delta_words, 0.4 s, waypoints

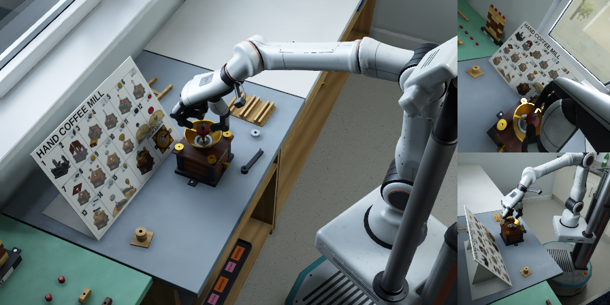R -80 1234 1196, 0 100 0, -98 0 17, 26, tips 23 33 155, 23 100 156, 9 62 105, -14 57 94, -30 55 85. Base. Camera 1389, 0 74 67, 100 1 0

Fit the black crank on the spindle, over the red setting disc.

R up 35 close 1t500500500i500500500m500500500r500500500l500500500 B500500500
